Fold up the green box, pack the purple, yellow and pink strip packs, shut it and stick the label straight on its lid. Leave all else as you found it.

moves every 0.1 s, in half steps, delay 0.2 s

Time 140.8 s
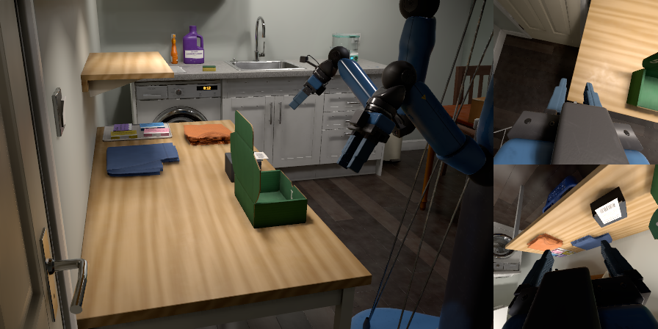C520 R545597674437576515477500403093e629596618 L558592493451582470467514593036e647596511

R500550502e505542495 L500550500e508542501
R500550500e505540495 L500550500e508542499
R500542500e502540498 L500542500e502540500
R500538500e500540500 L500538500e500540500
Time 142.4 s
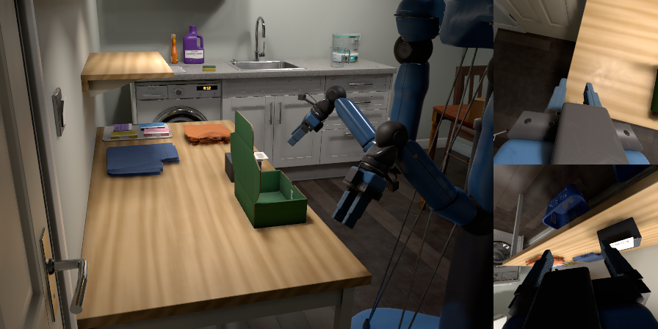C520 R546632674437576515477500403093e629631618 L558627493451582470467514593036e647631511

hold
hold
hold
B500498501
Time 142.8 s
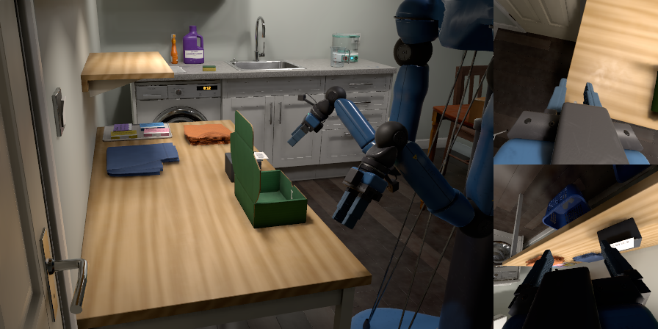C520 R546632674437576515477500403093e628632618 L558627493451582470467514593036e647631511

B499495503
B498492505
R500500502 B497488507
B497485510
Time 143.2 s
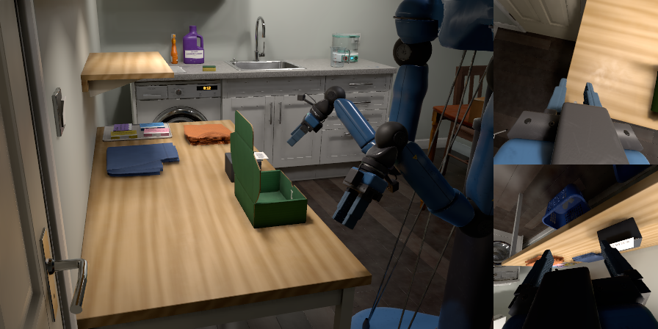C520 R545632675437576515477500403093e628632619 L558627494451582470466514593036e647631512

B496481512
B495478514
B495475516
B494472518
